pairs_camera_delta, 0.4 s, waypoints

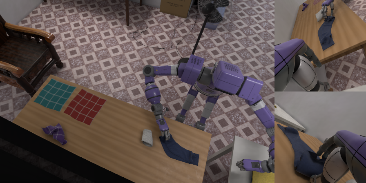R 215 334 1379, 15 89 42, 23 39 -89, 48, tips 15 15 124, 24 78 125, 6 78 125, -10 40 66. L 659 466 1146, -1 52 85, 98 16 -8, 24, tips 15 -19 124, 15 -74 125, 7 -43 74, -10 -40 66. Base. Camera 2184, 1 -52 -86

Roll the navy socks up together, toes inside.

R: position x=+0 y=+2 z=+0 rotation rx=+0.0 ry=+0.0 rz=+0.1 grip=-2 thumb thumb_x=+0 thumb_y=+2 thumb_z=+0 index index_x=+0 index_y=-1 index_z=+0 middle middle_x=+0 middle_y=-2 middle_z=+0 ring ring_x=+0 ring_y=+0 ring_z=+0 | L: grip=-1 thumb thumb_x=+0 thumb_y=+0 thumb_z=+0 index index_x=+0 index_y=+0 index_z=+0 middle middle_x=+0 middle_y=+0 middle_z=+0 ring ring_x=+0 ring_y=+0 ring_z=+0 | base forward=+0 left=+0 turn_left=+0.0
